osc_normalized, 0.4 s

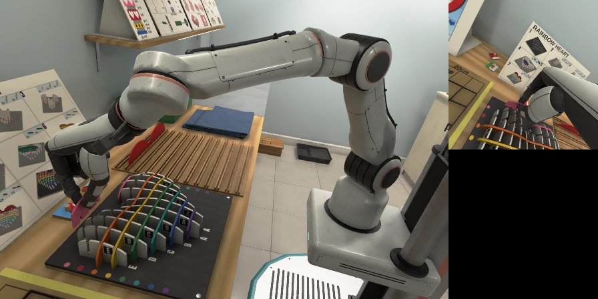R 680 424 940, 8 -1 -100, 100 -2 8, 0, tips 21 56 176, 23 76 178, 9 65 90, -14 60 79, -31 60 73. Base. Camera 344 783 1302, 17 -87 -46, -96 -25 12

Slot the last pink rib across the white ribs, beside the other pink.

[0.001, 0.001, -0.010, -0.004, -0.002, 0.009, 1.00, 0.000, 0.000, 0.000, 0.000, 0.000, 0.000, 0.000, 0.000, 0.000, 0.002, 0.007, -0.001, 0.000, 0.000, 0.000, 0.000, 0.000, 0.000]
